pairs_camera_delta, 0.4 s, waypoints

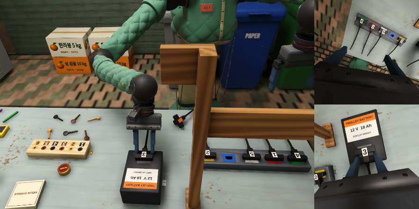R -42 150 793, 0 98 19, -100 -2 8, 42. L 406 -62 712, 5 78 62, -99 10 -5, 110. Camera 699, -4 -78 -62

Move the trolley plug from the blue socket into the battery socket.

R: position x=+0 y=-52 z=-14 rotation rx=+0.1 ry=+0.0 rz=-0.1 | L: position x=+0 y=+0 z=+0
